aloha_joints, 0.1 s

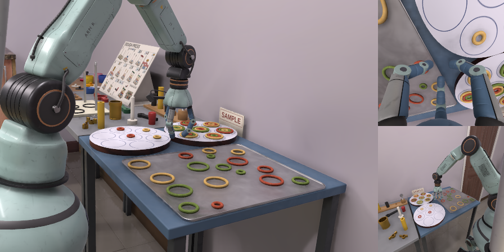R joints -14 22 105 -2 45 -13, 446 119 67, -1 1 -100, 88 47 0, 36, tips 0 -26 146, 22 13 146, -23 13 146. Torso joints 255. Base. Camera -294 -832 419, 62 74 -26, 78 -63 5
[-0.246, 0.379, 1.831, -0.034, 0.784, -0.218, 0.25, 0.000, -0.026, 0.146, 0.022, 0.013, 0.146, -0.023, 0.013, 0.146, 0.255, 0.000, 0.000, 0.000]

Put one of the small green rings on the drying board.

[-0.144, 0.409, 1.773, -0.026, 0.810, -0.403, 0.26, 0.000, -0.026, 0.146, 0.022, 0.013, 0.146, -0.023, 0.013, 0.146, 0.255, 0.000, 0.000, 0.000]
